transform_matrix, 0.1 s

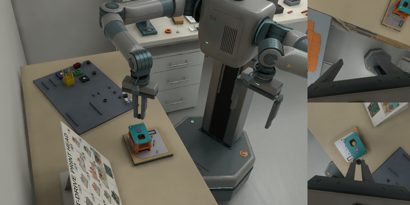R 636 -20 128, 0 0 -100, 40 -92 0, 19. L 454 348 250, 0 0 -100, 0 -100 0, 128. Base. Camera 1341 647 1043, -58 -49 -66, -67 74 4
right matrix: 0.917 0.400 0.002 0.636 0.400 -0.917 -0.005 -0.020 0.000 0.005 -1.000 0.128; gripper: 0.019
left matrix: 1.000 0.002 -0.003 0.454 0.002 -1.000 0.000 0.348 -0.003 0.000 -1.000 0.250; gripper: 0.128
base: 0.000 0.000 0.000

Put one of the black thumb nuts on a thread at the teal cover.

right matrix: 0.852 0.523 0.012 0.641 0.523 -0.852 0.001 0.002 0.010 0.005 -1.000 0.128; gripper: 0.000
left matrix: 1.000 0.001 -0.002 0.454 0.001 -1.000 0.001 0.348 -0.002 -0.001 -1.000 0.250
